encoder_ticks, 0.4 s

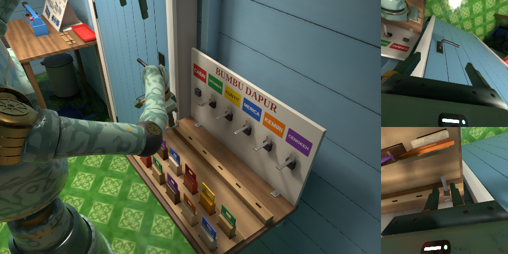R joints 63 6 -69 74 79 -109 95, 533 -13 72, 21 0 -98, 2 100 0, 28. L joints 131 25 -104 79 150 -122 102, 522 164 445, 18 14 -97, -16 98 11, 110. Torso joints 381. Base. Camera 98 -777 780, 44 63 -64, 82 -57 0
2769,2119,1263,2885,2952,811,3129,28,3541,2328,870,2950,3758,658,3208,110,381,0,0,2048

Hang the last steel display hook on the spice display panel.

2757,2118,1257,2876,2928,833,3118,28,3541,2328,870,2950,3758,658,3207,110,381,0,0,2048
